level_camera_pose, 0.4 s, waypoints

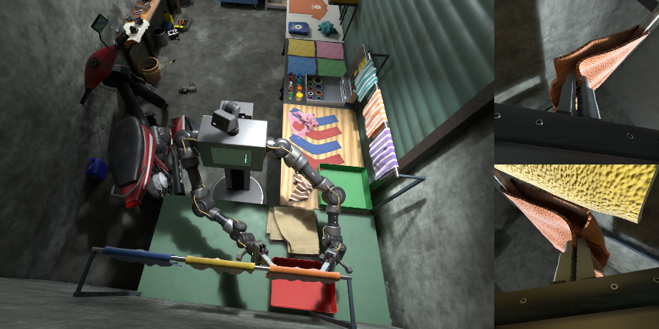R 125 1084 97, 52 -58 -63, -6 71 -71, 4. L 340 1091 70, -62 -58 -53, 7 -71 70, 5. Base. Camera 2278, 2 88 48, 100 -2 0
R531771274552442437494571429004 L585773268438442447507429570005 B500500500

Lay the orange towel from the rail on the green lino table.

R532771278552442437494571429001 L586773272438442447507429570000
